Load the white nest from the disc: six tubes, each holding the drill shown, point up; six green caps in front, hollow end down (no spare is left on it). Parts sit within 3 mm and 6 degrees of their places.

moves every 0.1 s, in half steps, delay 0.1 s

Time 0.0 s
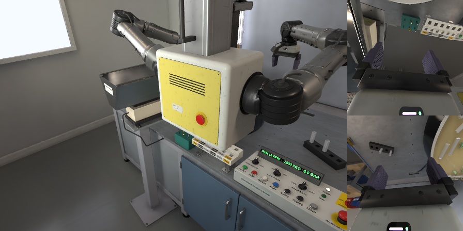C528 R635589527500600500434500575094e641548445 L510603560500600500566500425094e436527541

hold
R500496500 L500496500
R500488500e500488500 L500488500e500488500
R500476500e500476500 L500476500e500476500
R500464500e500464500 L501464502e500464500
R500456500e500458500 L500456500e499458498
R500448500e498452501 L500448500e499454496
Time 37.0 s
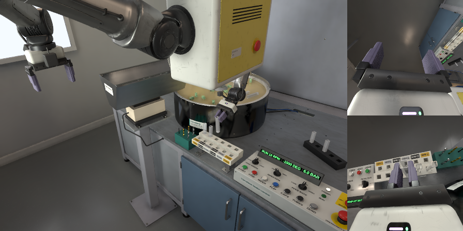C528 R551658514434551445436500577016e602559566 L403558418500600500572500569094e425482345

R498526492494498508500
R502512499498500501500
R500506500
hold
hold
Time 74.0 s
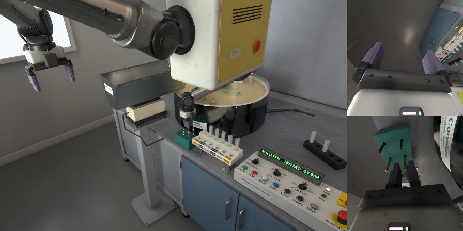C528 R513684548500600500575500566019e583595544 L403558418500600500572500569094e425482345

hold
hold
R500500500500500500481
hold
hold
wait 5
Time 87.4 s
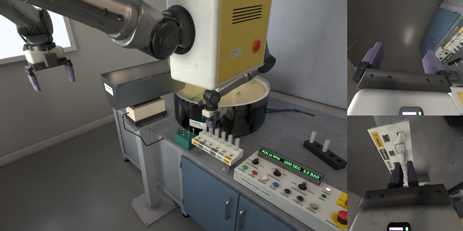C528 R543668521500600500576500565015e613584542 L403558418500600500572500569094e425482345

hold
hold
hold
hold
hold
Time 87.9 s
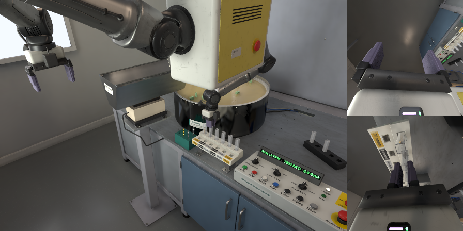C528 R543668521500600500576500565015e613584542 L403558418500600500572500569094e425482345

hold
R493480506500500500507
R481464515
R453468540
R428486561
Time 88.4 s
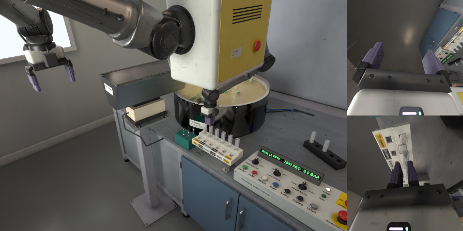C528 R539663524500600500576500565015e611583545 L403558418500600500572500569094e425482345

R414506571
R418522570
R436540553
R456550535
R480544516
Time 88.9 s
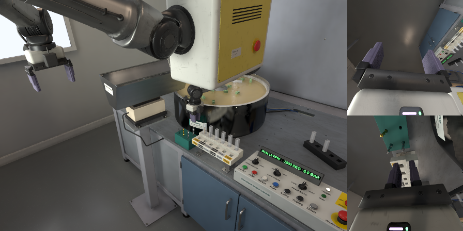C528 R521670539500600500576500565022e594589547 L402557418500600500572500569094e425482345

R495530505
R501514502
hold
R500502500
hold
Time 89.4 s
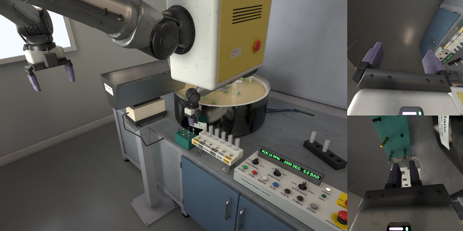C528 R520674540500600500576500565022e593590546 L402558418500600500572500569094e425482345

hold
hold
R498514501
R498528501e492514486
R498536501
R500534500
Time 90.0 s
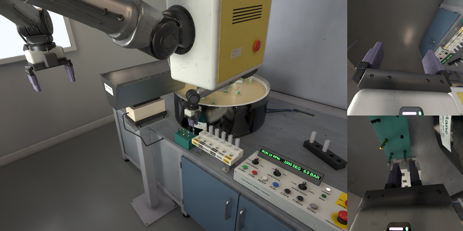C528 R520678540500600500576500565022e591593544 L402557418500600500572500569094e425481345

R501526502
R500518500
hold
hold
hold
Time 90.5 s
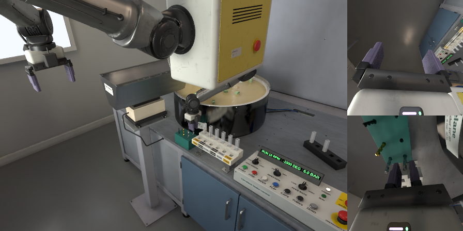C528 R520683540500600500576500565022e590594543 L403558418500600500572500569094e425481345

R501500502500500500485
hold
hold
hold
hold
hold
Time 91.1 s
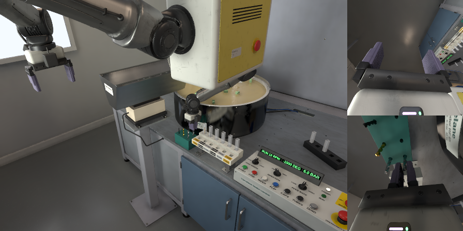C528 R520683540500600500576500565008e590594543 L403558418500600500572500569094e425481345

hold
hold
R500500500500500500497
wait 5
R500474500
R500444500
R502408499
R507384494
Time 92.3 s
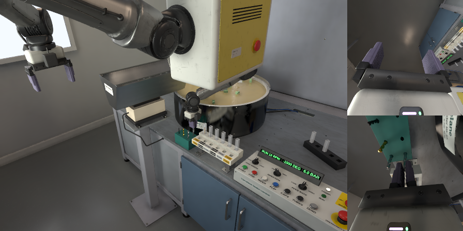C528 R520675540500600500576500565008e593590546 L402558418500600500572500569094e425481345

R520374482
R537382467
R558402447
R576426429
R589460417
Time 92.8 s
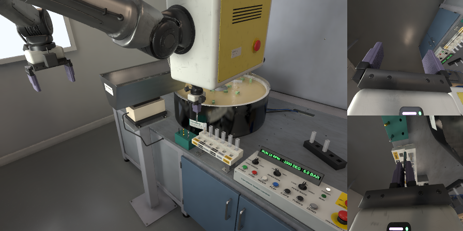C528 R531645530500600500576500565008e607578551 L402558418500600500572500569094e425482345

R594488414
R585512423
R566524438
R539526462
R521522480
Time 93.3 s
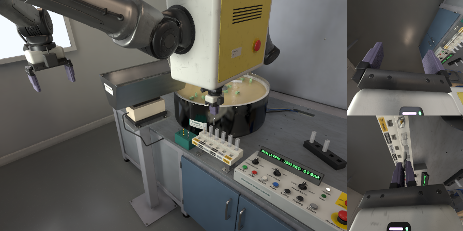C528 R550647513500600500576500565008e620574546 L403558418500600500572500569094e425482345

R507514494
R501508498
hold
hold
hold
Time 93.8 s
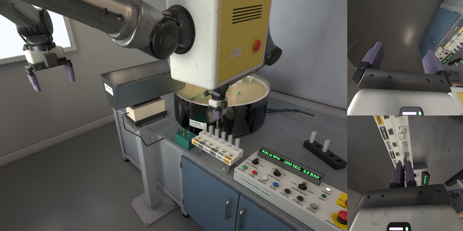C528 R551649512500600500576500565008e620575545 L403558418500600500572500569094e425481345

R500504500
R500508500
R502514499e504508491
R502522499
R500536500
R498550499
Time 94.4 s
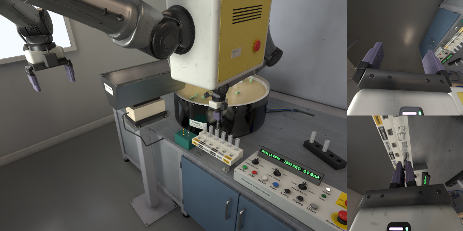C528 R551653512500600500576500565008e620577543 L403558418500600500572500569094e425482345

R500566500
R500572500
R500552500
R500524500
R501506502
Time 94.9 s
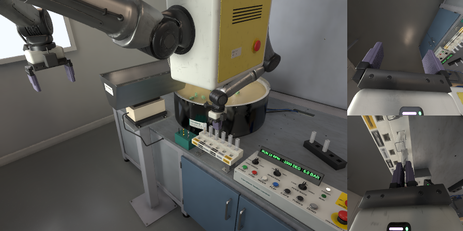C528 R551667512500600500576500565008e617583540 L402557418500600500572500569094e425482345

hold
hold
hold
R500500500500500500511
hold
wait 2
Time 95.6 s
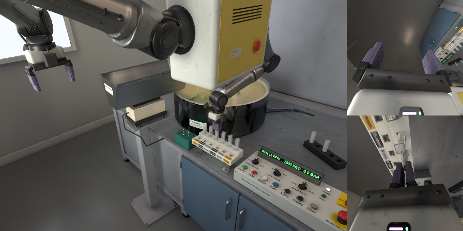C528 R551668512500600500576500565010e617583540 L403558418500600500572500569094e425482345

hold
hold
hold
hold
hold
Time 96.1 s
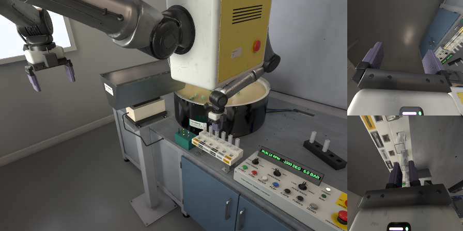C528 R551668512500600500576500565019e617583540 L403558418500600500572500569094e425482345

hold
hold
hold
hold
R488482508
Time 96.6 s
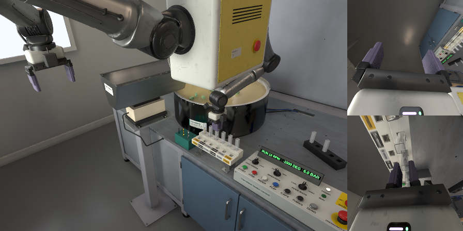C528 R551668512500600500576500565019e617583540 L403558418500600500572500569094e425482345

R470470521
R440474546
R411490562
R394500573
R392508575
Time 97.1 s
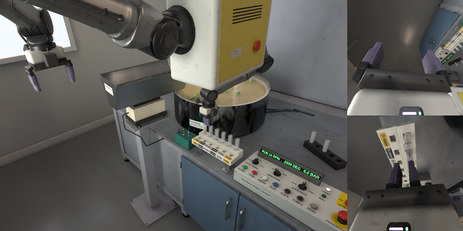C528 R534663524500600500576500565019e606586545 L402558418500600500572500569094e425482345

R395514577
R394518575
R394524575
R401530571
R418540558
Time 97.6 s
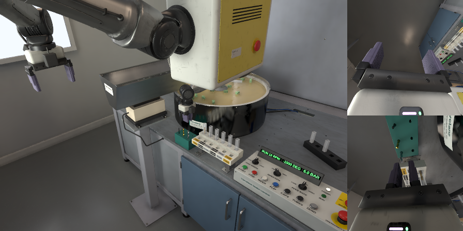C528 R507669543500600499576500565019e582592548 L402558418500600500572500569094e425482345

R441546541
R468542521
R490532509
R501518502
R502508499
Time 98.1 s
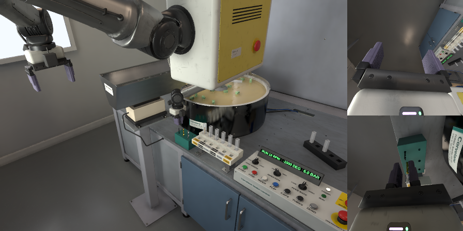C528 R498678549500600500576500565019e571594545 L403558418500600500572500569094e425482345

hold
hold
hold
hold
R498514501
R498530501
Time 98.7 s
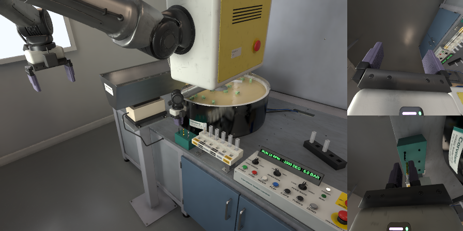C528 R498680549500600500576500565019e570595545 L403558418500600500572500569094e425482345

R498538499
R500534500
R501526502
R501518502
hold
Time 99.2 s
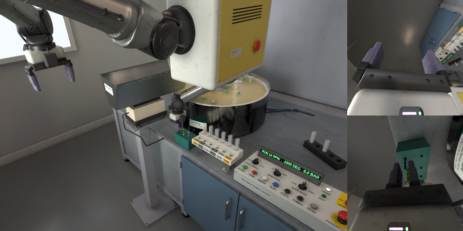C528 R498687549500600500576500565019e567597542 L403558418500600500572500569094e425482345

hold
hold
R498500501500500500482
hold
hold
hold
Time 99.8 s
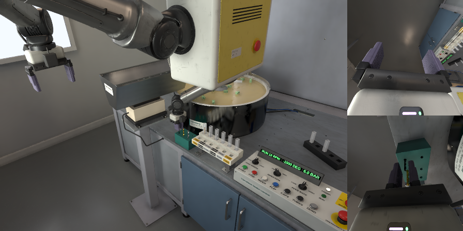C528 R498687549500600500576500565012e566597542 L402558418500600500572500569094e425482345

hold
hold
hold
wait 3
R500474500
R502444499e530488517
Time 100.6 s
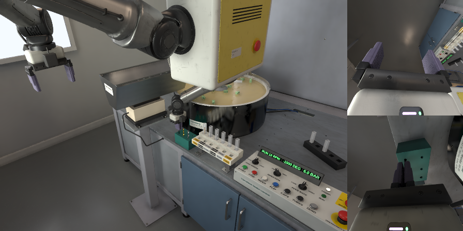C528 R498686549500600500576500565004e567597542 L402558418500600500572500569094e425482345

R504410499
R512390490
R534388474
R562404454
R588432434
